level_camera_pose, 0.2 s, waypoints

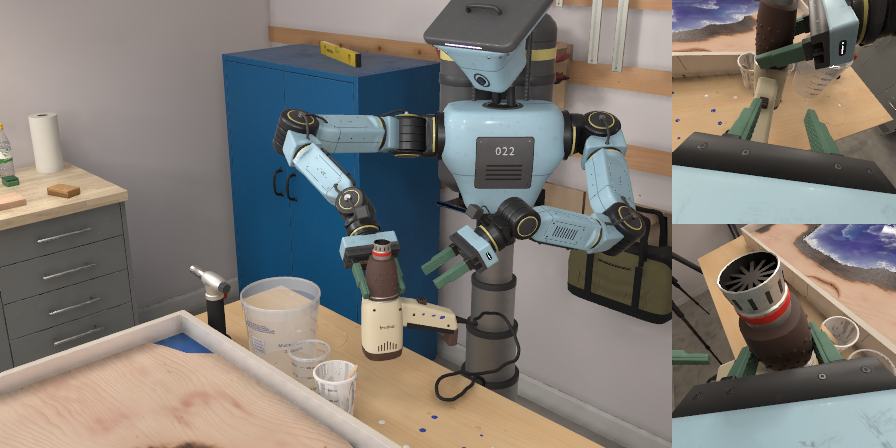R 76 657 1437, 23 54 -81, -96 0 -28, 62. L 184 660 1509, -84 50 -21, -25 -2 97, 60. Camera 889, -1 34 94, 100 2 0
R519664609523554419404500472062 L546665627416550479475498597060

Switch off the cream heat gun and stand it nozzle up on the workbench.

R529667589522553418404500474052 L561664631416549479475497597060
